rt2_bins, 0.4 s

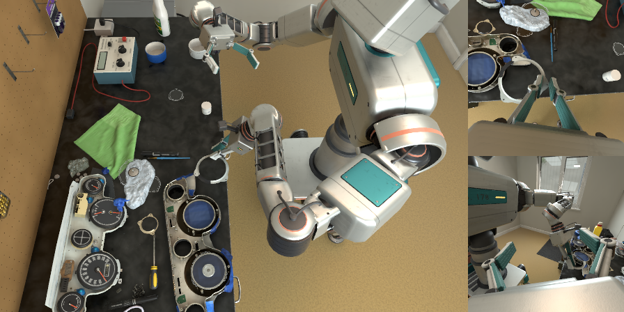R 470 -81 1073, -40 91 -7, 86 41 30, 144. L 547 100 868, 54 -13 -83, -23 -97 0, 18. Camera 567 684 1838, -7 -50 -86, -100 7 4

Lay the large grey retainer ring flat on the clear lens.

0 128 128 128 128 128 128 0 139 203 128 127 128 156 237
